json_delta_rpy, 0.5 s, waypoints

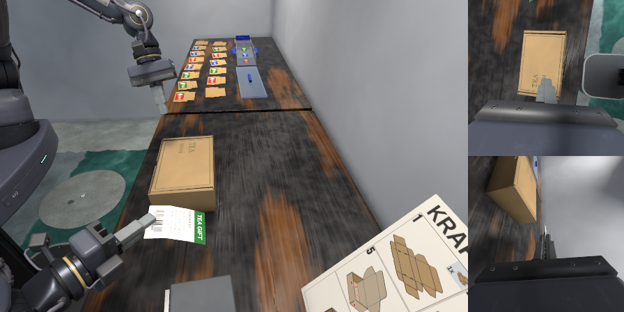R 526 -238 920, 68 72 -10, 15 0 99, 0. L 533 77 990, 16 -41 -90, -98 0 -18, 0. Base. Camera 664 -554 1307, 7 79 -61, 99 -11 -2

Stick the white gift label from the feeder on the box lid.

{"right": {"position": {"x": -1.1, "y": 112.5, "z": -1.4}, "rotation": {"roll": -0.1, "pitch": 0.8, "yaw": -1.1}}, "left": {"position": {"x": 25.0, "y": -8.7, "z": -15.0}, "rotation": {"roll": 0.0, "pitch": 0.0, "yaw": -0.5}}, "base": {"forward": -0.1, "left": 0.0, "turn_left": 0.0}}
